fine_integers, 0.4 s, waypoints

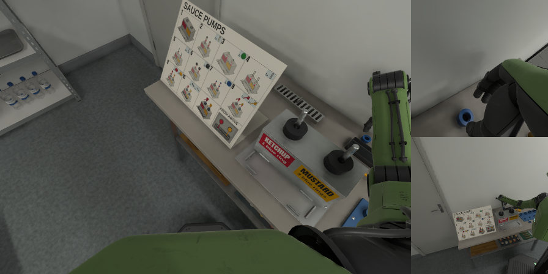R 447 -605 56, 0 0 -100, -41 -91 1, 40, tips 15 20 124, 24 75 125, 6 74 125, -10 40 66. Base. Camera 117 -3 636, 50 -2 -87, -4 -100 0
44705,-60516,5648,30672,-6536,-44,3961,1470,1977,12407,2371,7459,12549,602,7418,12503,-996,4020,6604,0,0,0

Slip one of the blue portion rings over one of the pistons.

44728,-60573,1430,30962,-5155,0,3960,1527,2031,12407,2375,7461,12551,601,7432,12521,-996,3991,6627,4,0,3
